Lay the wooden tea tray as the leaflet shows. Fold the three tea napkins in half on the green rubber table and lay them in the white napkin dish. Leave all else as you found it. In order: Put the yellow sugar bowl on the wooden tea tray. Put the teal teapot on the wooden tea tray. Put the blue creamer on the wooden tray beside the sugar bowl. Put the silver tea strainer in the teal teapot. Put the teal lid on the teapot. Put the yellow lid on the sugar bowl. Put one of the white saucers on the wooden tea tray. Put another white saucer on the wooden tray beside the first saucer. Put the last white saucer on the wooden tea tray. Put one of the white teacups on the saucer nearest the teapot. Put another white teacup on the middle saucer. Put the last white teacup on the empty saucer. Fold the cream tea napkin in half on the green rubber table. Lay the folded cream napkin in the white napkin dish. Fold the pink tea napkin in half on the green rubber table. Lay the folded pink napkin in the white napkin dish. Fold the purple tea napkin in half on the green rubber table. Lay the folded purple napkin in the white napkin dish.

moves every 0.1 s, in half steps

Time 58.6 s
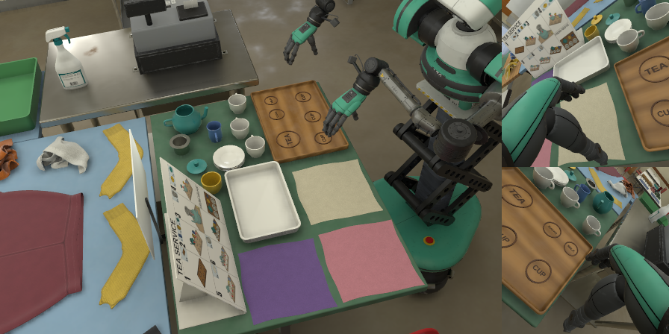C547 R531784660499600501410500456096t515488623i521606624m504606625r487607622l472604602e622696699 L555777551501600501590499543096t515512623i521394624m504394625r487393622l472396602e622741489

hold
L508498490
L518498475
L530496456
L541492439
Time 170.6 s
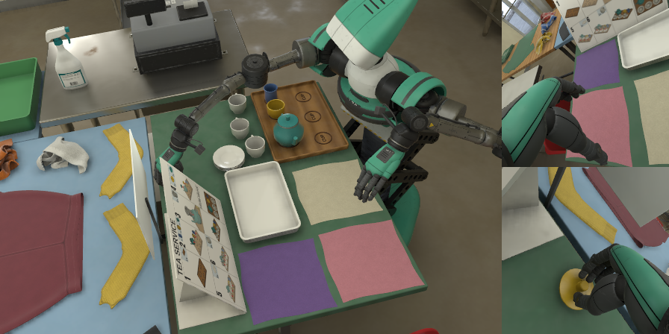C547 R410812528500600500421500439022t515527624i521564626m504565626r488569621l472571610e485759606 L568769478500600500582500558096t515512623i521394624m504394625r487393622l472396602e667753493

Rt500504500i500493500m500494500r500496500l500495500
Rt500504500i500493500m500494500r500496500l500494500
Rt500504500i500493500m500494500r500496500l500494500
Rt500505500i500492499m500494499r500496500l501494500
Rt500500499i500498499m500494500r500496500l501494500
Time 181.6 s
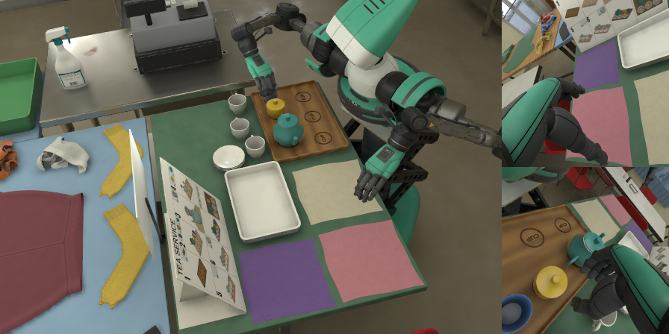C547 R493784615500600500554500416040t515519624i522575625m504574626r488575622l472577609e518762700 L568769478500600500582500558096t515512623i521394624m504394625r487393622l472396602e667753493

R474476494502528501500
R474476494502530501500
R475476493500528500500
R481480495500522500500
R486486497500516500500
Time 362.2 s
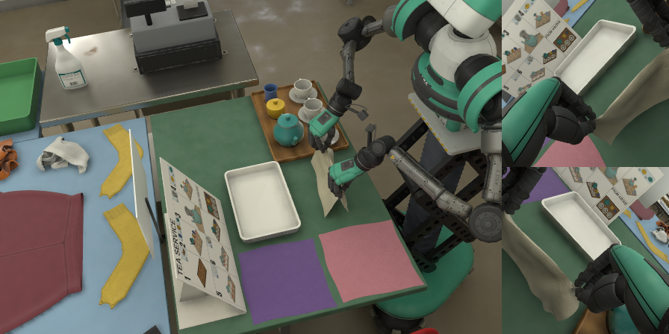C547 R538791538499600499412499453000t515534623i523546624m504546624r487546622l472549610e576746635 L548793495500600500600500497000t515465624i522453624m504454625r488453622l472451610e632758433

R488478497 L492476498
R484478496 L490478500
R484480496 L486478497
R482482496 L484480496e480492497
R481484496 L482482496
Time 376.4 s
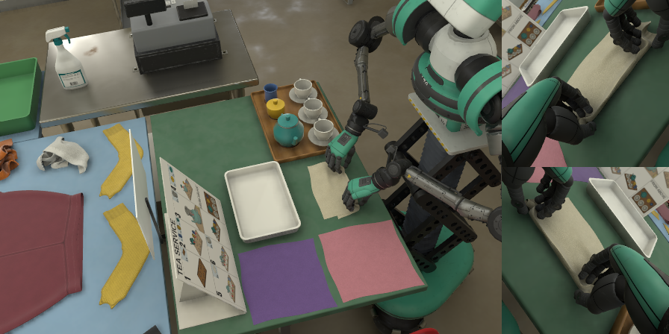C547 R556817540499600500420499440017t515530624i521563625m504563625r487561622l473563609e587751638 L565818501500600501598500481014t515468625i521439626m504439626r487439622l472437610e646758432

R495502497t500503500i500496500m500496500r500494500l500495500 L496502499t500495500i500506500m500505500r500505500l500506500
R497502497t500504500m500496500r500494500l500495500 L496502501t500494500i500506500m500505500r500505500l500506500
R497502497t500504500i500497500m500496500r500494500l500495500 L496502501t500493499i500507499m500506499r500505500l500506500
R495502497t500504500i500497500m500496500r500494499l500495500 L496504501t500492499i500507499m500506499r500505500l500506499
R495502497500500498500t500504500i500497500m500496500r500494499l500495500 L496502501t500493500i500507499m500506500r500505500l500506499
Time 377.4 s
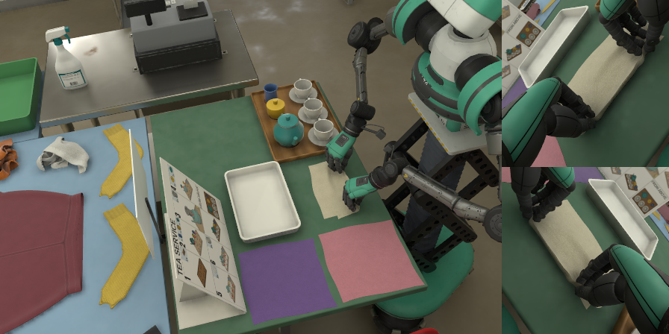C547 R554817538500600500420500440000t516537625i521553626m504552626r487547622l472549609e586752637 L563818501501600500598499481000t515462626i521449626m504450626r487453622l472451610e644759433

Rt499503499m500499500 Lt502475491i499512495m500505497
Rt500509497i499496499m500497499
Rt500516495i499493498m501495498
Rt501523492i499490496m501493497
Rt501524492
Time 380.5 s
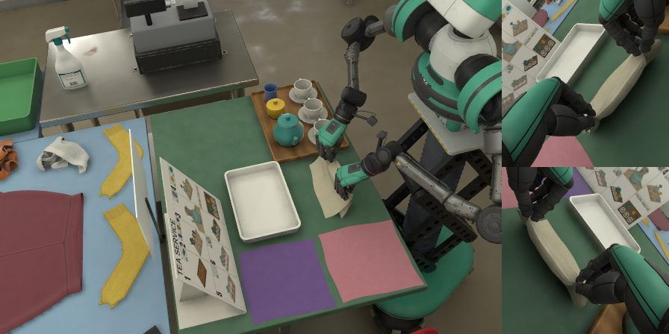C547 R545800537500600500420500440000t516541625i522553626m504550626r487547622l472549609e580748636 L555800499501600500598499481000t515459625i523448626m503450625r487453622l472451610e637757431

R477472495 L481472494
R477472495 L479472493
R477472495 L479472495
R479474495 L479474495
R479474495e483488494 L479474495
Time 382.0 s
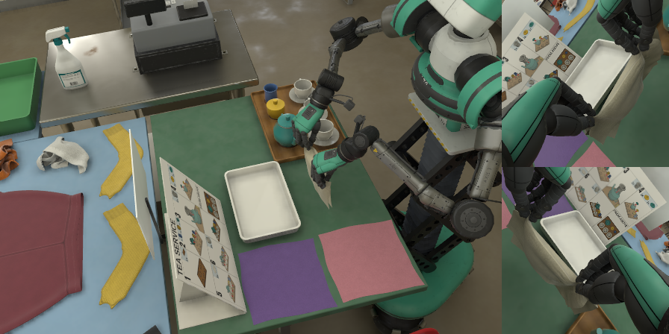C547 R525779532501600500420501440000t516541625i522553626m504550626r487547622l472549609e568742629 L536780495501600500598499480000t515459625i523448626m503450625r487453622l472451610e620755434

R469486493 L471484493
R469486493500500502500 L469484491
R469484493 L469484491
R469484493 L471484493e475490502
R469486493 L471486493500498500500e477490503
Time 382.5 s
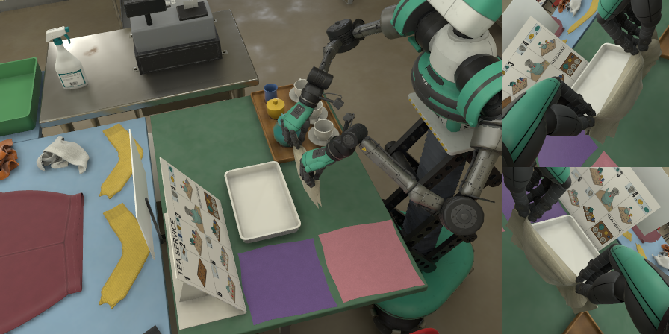C547 R517775530500600500420500440000t516541625i522553626m504550626r487547622l472549609e564741625 L527775493501600500598499481000t515459625i523448626m503450625r487453622l472451610e613753435

R475488494 L477488495
R482490496 L482490496
R492496498 L492496498
hold
hold
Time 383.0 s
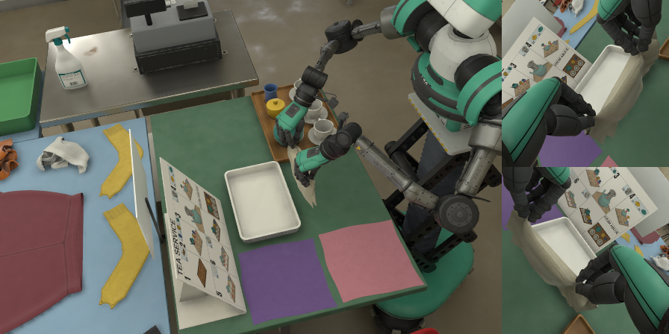C547 R513773529500600500420500440000t516541625i522553626m504550626r487547622l472549609e562740623 L524774492501600500598499481000t515459625i523448626m503450625r487453622l472451610e610752436

hold
hold
hold
hold
hold
hold
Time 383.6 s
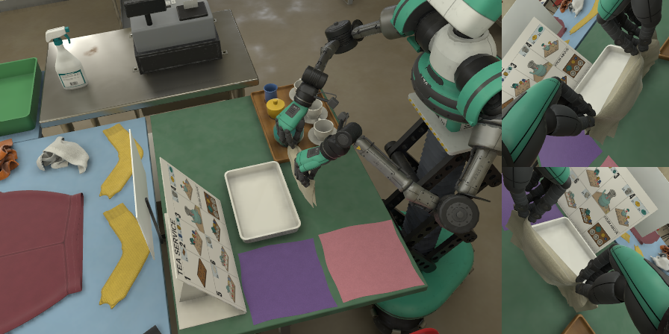C547 R513773529500600500420500440000t516541625i522553626m504550626r487547622l472549609e562740623 L524774492501600500598499481000t515459625i523448626m503450625r487453622l472451610e611752436

hold
hold
hold
R507500504 L506500501
R513500505 L514502503
R521502505 L523504505
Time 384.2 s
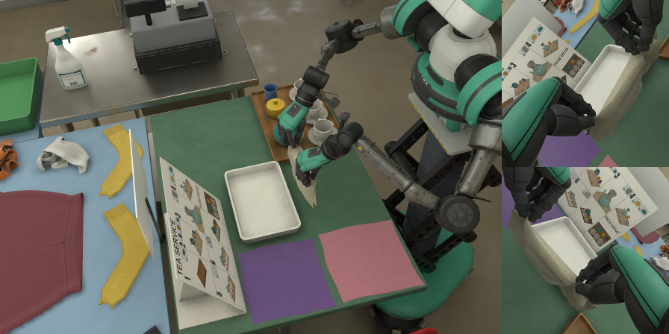C547 R515773530500600500420500440000t516541625i522553626m504550626r487547622l472549609e563741624 L525774492501600500598499481000t515459625i523448626m503450625r487453622l472451610e611752436

R529504507 L529506507
R533506508 L531506507
R531506509 L532506505
R529506509e507494516 L529506507
R529504509 L529506507
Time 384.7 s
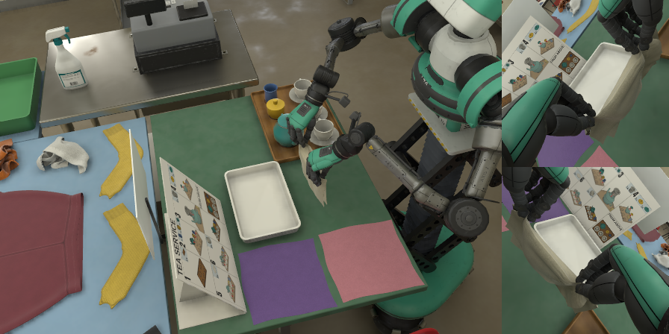C547 R523775532500600500420500440000t516541625i522553626m504550626r487547622l472549609e566741628 L534776494501600500598499481000t515459625i523448626m503450625r487453622l472451610e617753434

R529504509 L531506507
R531506507 L531504507
R531504507 L532506505
R531504509 L530506505
R531506509 L529508507i497513495
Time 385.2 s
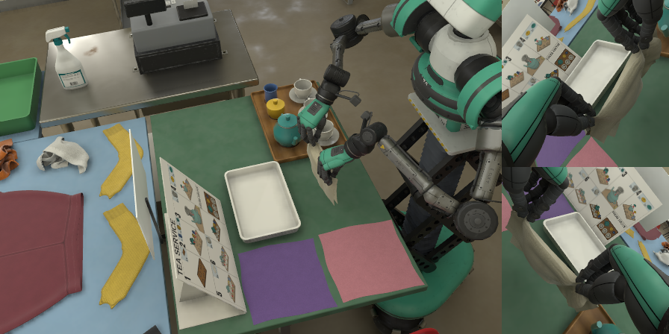C547 R531776534500600500420500440000t516541625i522553626m504550626r487547622l472549609e569741632 L542778496501600500598499481000t515459625i523448626m503450625r487453622l472451610e622754432

R529508507 L529508507
R527512506500500498500 L527512506
R525514506 L525514506m501505498
R525516508 L525518506
R525518508 L525518506
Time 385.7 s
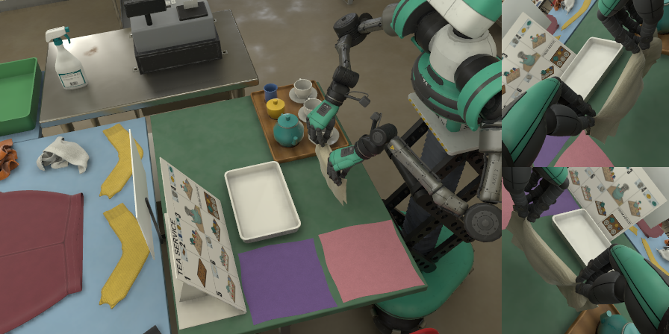C547 R539780536500600500420500440000t516541625i522553626m504550626r487547622l472549609e572742635 L549781498501600500598499481000t515459625i523448626m503450625r487453622l472451610e627755430

R525520506 L525520506
R523520505 L524520503
R519520504 L520520503
R516522504 L514522503
R507526504 L506526501
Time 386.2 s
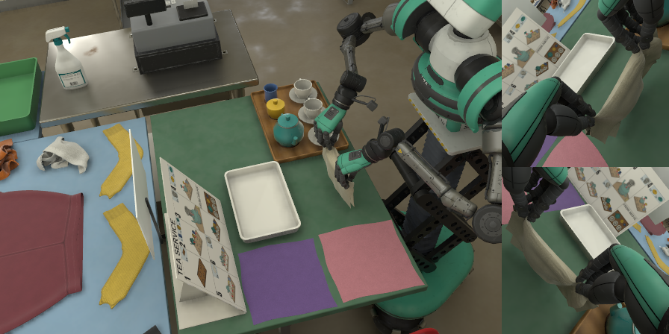C547 R544786537500600500420500440000t516541625i522553626m504550626r487547622l472549609e575743637 L555787499501600500598499481000t515459625i523448626m504450625r487453622l472451610e633755430

R498528502 L498528500
R490528498 L490528498
R486526497 L486526497
R484524496 L485526494
R482524496 L483524494
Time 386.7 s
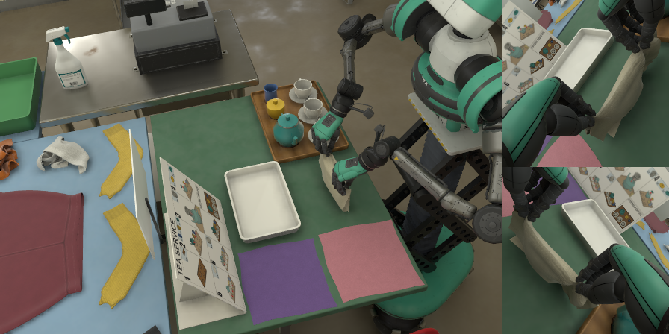C547 R542793536501600500420500440000t516541625i522553626m504550626r487547622l472549609e576745636 L553795498501600500598499481000t515459625i523448626m504450625r487453622l472451610e634756431

R481524496 L481524494
R480524497 L479522495
R480524497 L479522495
R481524496 L481522496
R481522496 L481524494
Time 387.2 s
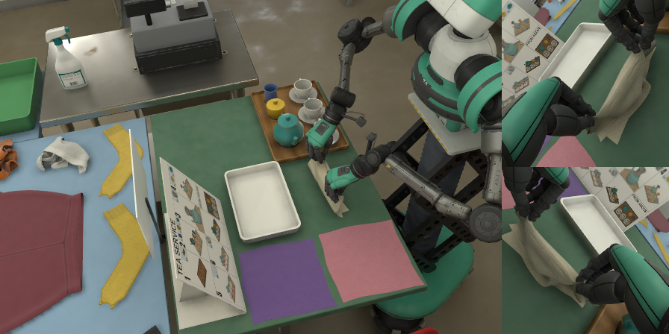C547 R536800535501600500420501440000t516541625i522553626m504550626r487547622l472549609e576748633 L547801497501600500598499481000t515459625i523448626m504450625r487453622l472451610e632758433

R481522496 L479522493
R479522495e492502490 L479520495
R477520495 L477520495
R477520495 L477520495
R476520497 L477520495
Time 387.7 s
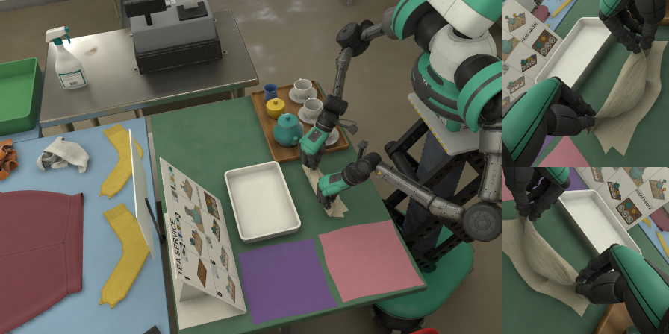C547 R530806534501600500420501440000t517541625i522553626m504550626r487547622l472549609e574749630 L541807496501600500598499481000t515459625i523448626m504450625r487453622l472451610e629760435

R477518495 L477520493
R477518495 L477520493e485498505
R475518494 L477518495
R475518494 L475518494
R477518495 L475518494
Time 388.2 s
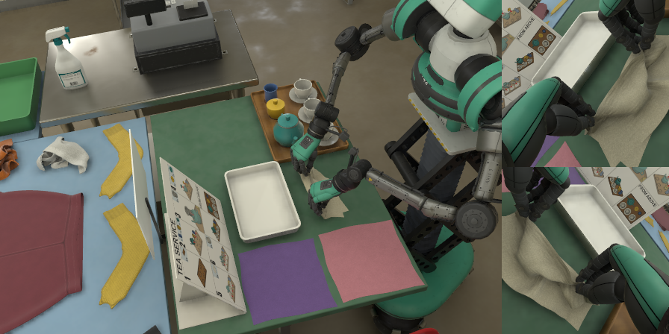C547 R523811532501600500420501440000t516541625i522553626m504550626r487547622l472549609e573751626 L534813494501600500598499481000t515459625i523448626m504450625r487453622l472451610e625760437

R477516495 L477516493
R478512497 L481512494
R484508496 L484508496
R492504498
L498500500
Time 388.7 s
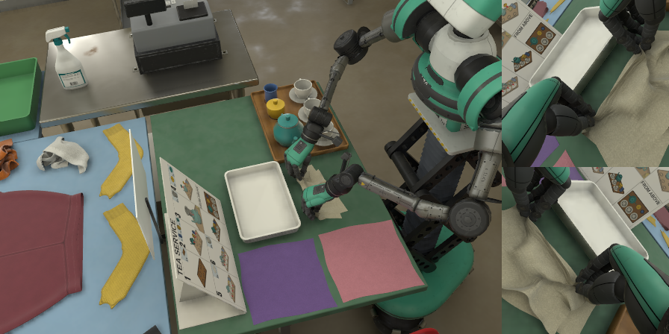C547 R519814531501600500420501440000t517541625i522553626m504550626r487547622l472549609e572752623 L529816493501600500598499481000t515459625i523449626m504450625r487453622l472451610e623761439

hold
hold
R500500502t500517494i498490497m500497498r500503500l500502500 Lt501482493i497510496m501502498r500498500l500498500
Rt499501498i499503500m500508500r500511501l498510501 Lt500498498i498496500m500491500r500492500l498490501
Rt499484499i499516500m500518500r499520501l499522501 Lt500516499i500482500m500483500r499473502l499478501
Rt499477500i499520500m500521500r500528501l500523500 Lt500524500i499479499m500480500r500475500l500477500
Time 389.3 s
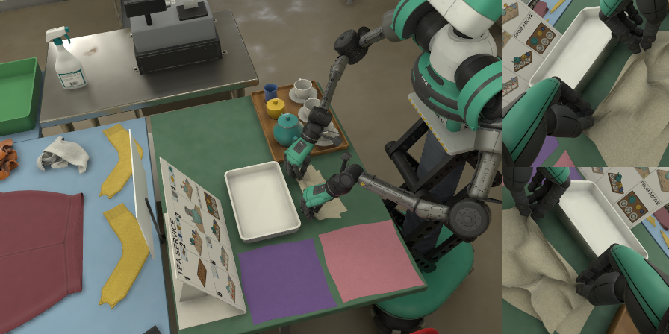C547 R519814531501600500420500440000t516541625i521554627m504554626r487553622l471554610e572752623 L529816493501600500598499481000t515458625i521445627m504446625r487449622l471446610e623761439

Rt499477500i499522498m500515499r501520500 Lt500524500i499480499r501481500
Rt499488500i500519496m500511499r501511498l501509499 Lt500513500i499489499m500489500r501492498l501492499
Ri500507498l501505499 Ll501495499
Ri501500500 Li501500500
hold
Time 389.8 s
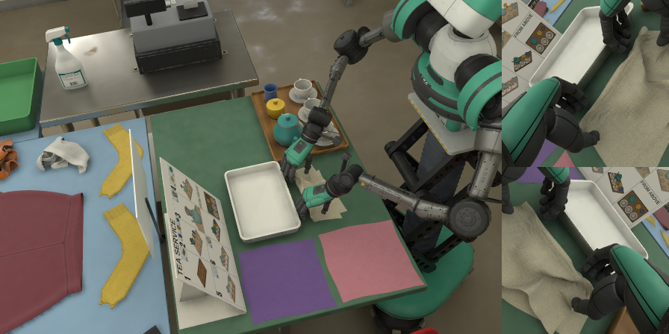C547 R519815531501600500420501440044t515518624i521579624m504575625r488576621l472577609e572752623 L529816493501600500598499481043t515482625i521424625m504425625r488424621l472424609e623761439

Ri500497501 Li500501500
hold
Lt500499500
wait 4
R500498500 L500498500
R500494500 L500494500
R500490500 L500490500
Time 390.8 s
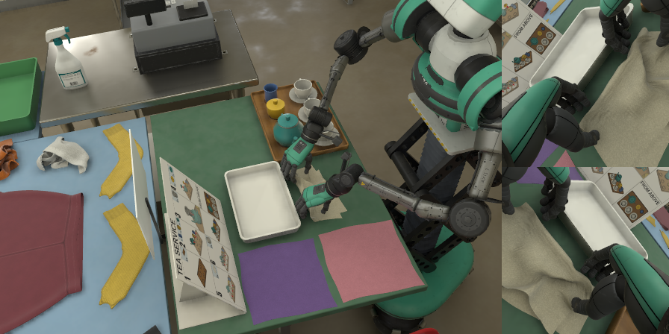C547 R519814531501600500420501440043t515518624i521576625m504576625r487576621l472578609e572751623 L529815493501600500598499481042t515482625i521425625m504425625r488424621l472422609e623761439

R500490500 L500490500
R500492500 L500492500
hold
hold
hold
R500494500 L500492500
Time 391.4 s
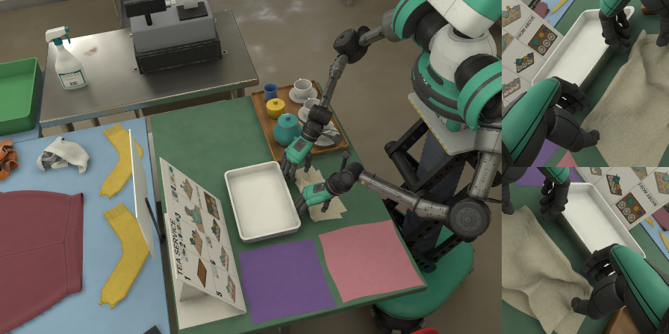C547 R519812531501600500420501440043t515518624i521576625m504576625r487576621l472578609e571751623 L529814493501600500598499481042t515482625i521425625m504425625r488424621l472422609e622760439

R502486498 L502486500
R504480499 L506480499
R506480499 L510478500
R512484501 L518484500500502500500
R520492503 L527492500
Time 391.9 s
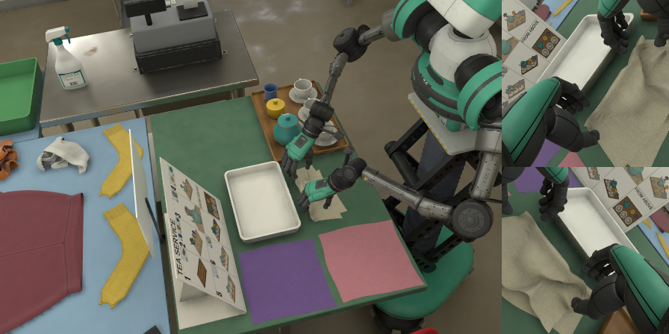C547 R520808531500600500420500440043t515518624i521576625m504576625r487576621l472578609e571750625 L532809493501600500598499481042t515482625i521425625m504425625r488424621l472422609e624759437

R524496501 L531498501
R526498502500500502500 L533500501500500502500
R524502503 L532502503
R522506503 L528504502
R514508501 L518508502
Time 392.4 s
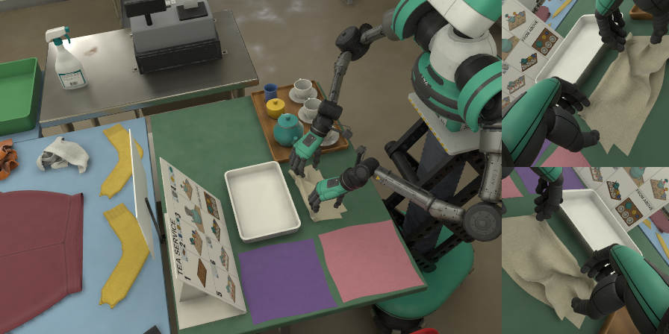C547 R526808532499600500420499440043t515518624i521576625m504576625r487576621l472578609e574751627 L539809493500600500598500481042t515482625i521425625m504425625r488424621l472422609e630759434

R508508500 L508508502
R502506500 L502506498
hold
L500500500
hold
R502498500 L502500500
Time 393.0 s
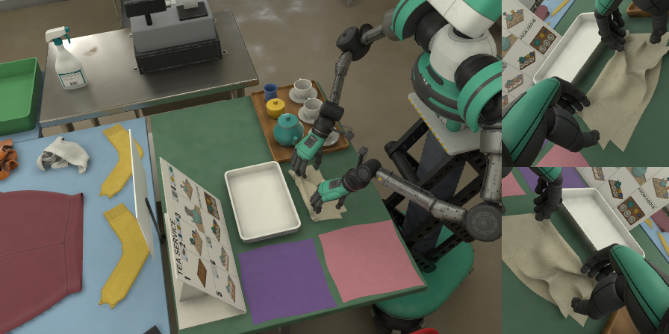C547 R527810532500600500420499440043t515518624i521576625m504576625r487576621l472578609e574751627 L541811493500600500598500481042t515482625i521425625m504425625r488424621l472422609e631759434

R508498502502500498500 L508500502498500498500
R513500505503500497500 L514498503499500496500
R521500507503500495500e497492505 L521498505499500494500
R526498510506500491500 L527500506498500491500
R528496511506500491500 L531500509498500489500
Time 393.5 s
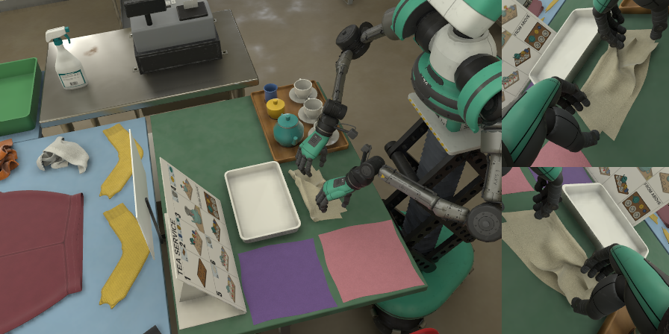C547 R533809534504600504420506440043t515518624i521576625m504576625r487576621l472578609e574750628 L547811495505600499598494480042t515482625i521425625m504425625r488424621l472422609e632759434

R528498511506498491500 L529498507498500489500
R526500510506498491500 L529498507498500491500
R524502510506500493500 L527502506498500491500
R519510506505500495500 L519510504498500491500
R514516503503500497500 L513518505
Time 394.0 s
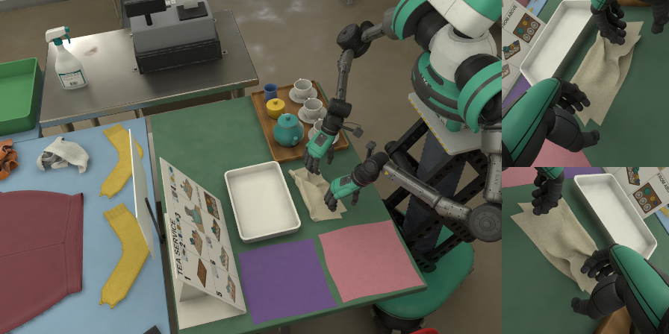C547 R539811536511599509421514440043t515518624i521576625m504576625r487576621l472578609e575750629 L554812496513599497597486481042t515482625i521425625m504425625r488424621l472422609e633759434

R508518502 L507520504
R502516500 L502516500
R500508500 L500508498
R500502500
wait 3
R500500500 L500502500
